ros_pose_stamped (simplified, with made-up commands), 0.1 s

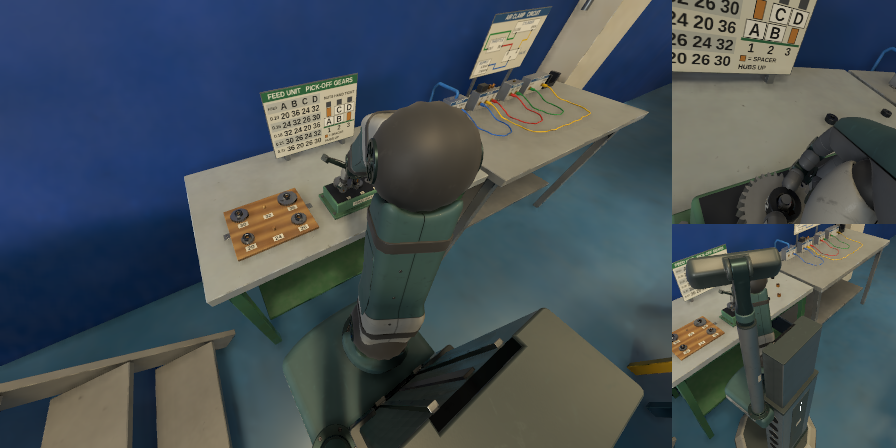R 509 -207 939, 30 22 -93, 58 -82 0, 12, tips 17 28 107, 17 65 108, 6 45 63. Base. Camera 4 133 1462, 53 -33 -78, -53 -85 0
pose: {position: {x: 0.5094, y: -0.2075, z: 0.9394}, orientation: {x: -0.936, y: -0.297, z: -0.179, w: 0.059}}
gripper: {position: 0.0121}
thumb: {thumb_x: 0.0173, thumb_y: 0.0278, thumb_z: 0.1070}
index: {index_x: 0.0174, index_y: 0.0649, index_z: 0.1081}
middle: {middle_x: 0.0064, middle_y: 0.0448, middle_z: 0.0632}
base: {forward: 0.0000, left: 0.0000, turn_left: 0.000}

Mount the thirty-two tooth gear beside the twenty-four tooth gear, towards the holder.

pose: {position: {x: 0.5094, y: -0.2074, z: 0.9343}, orientation: {x: -0.936, y: -0.297, z: -0.179, w: 0.060}}
gripper: {position: 0.0000}
thumb: {thumb_x: 0.0186, thumb_y: 0.0447, thumb_z: 0.0987}
index: {index_x: 0.0203, index_y: 0.0488, index_z: 0.0991}
middle: {middle_x: 0.0064, middle_y: 0.0443, middle_z: 0.0635}
